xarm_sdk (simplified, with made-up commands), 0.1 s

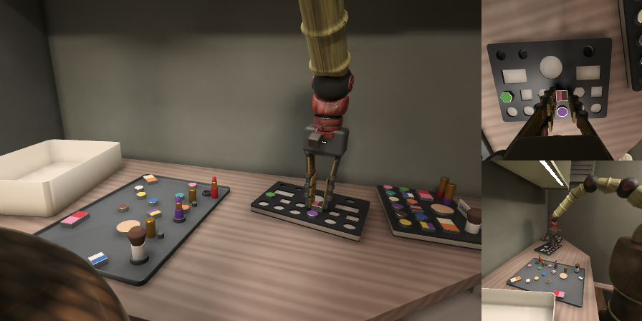R 747 -139 48, 0 0 -100, -14 -99 0, 25. Base. Camera 80 -189 350, 89 34 -31, 37 -93 2
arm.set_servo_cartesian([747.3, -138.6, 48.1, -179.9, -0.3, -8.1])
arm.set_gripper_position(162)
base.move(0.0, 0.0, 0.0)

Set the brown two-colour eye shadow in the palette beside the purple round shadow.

arm.set_servo_cartesian([746.5, -138.5, 43.2, -179.9, -0.3, -8.1])
arm.set_gripper_position(113)
base.move(0.0, -0.1, 0.0)
